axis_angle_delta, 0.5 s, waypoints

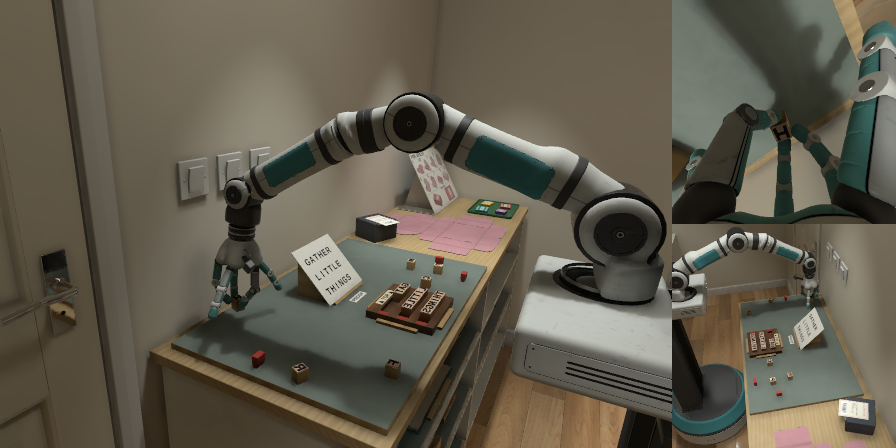R 772 75 83, 7 8 -99, 100 -6 6, 23, tips 0 -18 147, 109 -35 133, 11 14 146, -13 18 147, -108 -35 133. Base. Camera 131 809 566, 45 -84 -30, -88 -47 3

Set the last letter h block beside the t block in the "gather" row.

position: -9.8 -9.2 2.8; rotation: 0.05 0.35 0.93 7.4; gripper: 0.8; thumb: 0.0 0.2 -0.1; index: -0.2 0.0 0.1; middle: -0.1 -0.1 0.0; ring: 0.2 -0.3 -0.1; little: 0.1 0.1 0.1
base: 0.0 0.0 0.0
